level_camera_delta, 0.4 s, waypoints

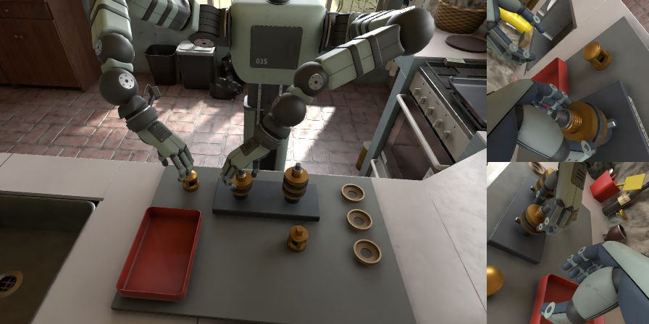R -145 465 475, 0 100 0, 87 0 -50, 48, tips 12 9 104, 17 70 105, 3 69 105, -10 70 102. L 2 517 495, 0 100 0, 93 0 36, 50, tips 12 -9 104, 18 -72 105, 3 -72 105, -11 -68 102. Base. Camera 610, 1 69 73, 100 -1 0

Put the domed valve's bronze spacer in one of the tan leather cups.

R500500500500500500501t499500500i500500500m500500500r500500500 L500484500500500500483t501482498i499514499m501508499r500504500 B500500500
